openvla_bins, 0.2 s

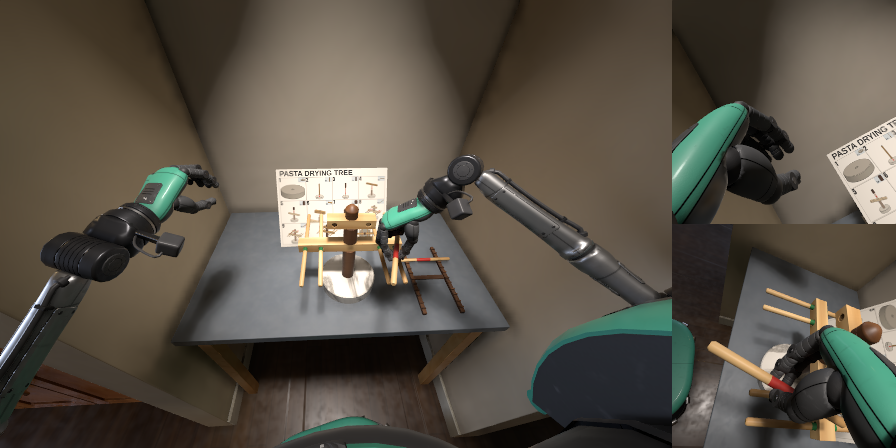R 136 68 509, 7 84 53, -96 -9 28, 7, tips 15 36 124, 24 57 126, 6 58 125, -10 43 56, -22 41 51. L -267 -67 477, 20 -3 98, -4 100 4, 20, tips 15 -30 125, 21 -64 125, 4 -64 125, -12 -65 122, -28 -67 109. Base. Head -15 40. Camera 672, 1 -74 -67

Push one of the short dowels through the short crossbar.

113 139 115 139 104 119 0 128 128 128 128 128 128 128 128 128 128 128 128 128 128 128 128 128 128 128 128 128 53 128 128 128 128 128 128 128 128 128 128 128 128 128 128 128 128 128 128 128 128
